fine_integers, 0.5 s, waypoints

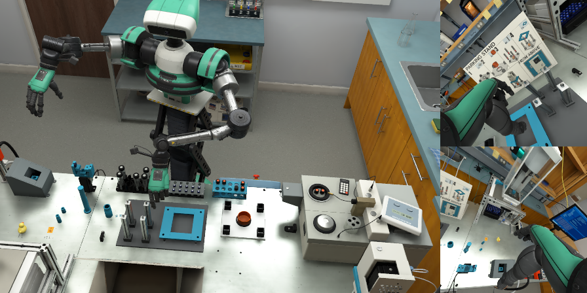R 573 -207 503, 0 0 -100, 100 0 0, 96, tips 15 -12 123, 21 106 124, 4 106 125, -13 107 122, -28 104 102. L 579 232 205, 0 1 -100, -93 -37 0, 45, tips 15 -6 124, 16 -87 125, 6 -44 74, -10 -40 66, -22 -39 60. Base. Camera 1394 839 1468, -66 -28 -70, -43 90 4
57349,-20721,50285,-22212,-22210,1,9600,1493,-1203,12307,2112,10564,12424,394,10632,12533,-1255,10667,12163,-2814,10436,10223,57889,23246,20547,-25963,17574,75,4459,1545,-591,12432,1554,-8706,12534,649,-4395,7411,-958,-4021,6563,-2150,-3927,5979,0,0,0

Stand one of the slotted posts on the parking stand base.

57331,-20693,50298,-22205,-22208,-5,9600,1492,-1200,12307,2113,10562,12425,393,10631,12533,-1256,10666,12164,-2815,10434,10224,59524,19250,19648,-25931,17560,23,4433,1554,-539,12431,1557,-8723,12534,651,-4396,7422,-961,-4038,6520,-2135,-3926,5983,0,5,0
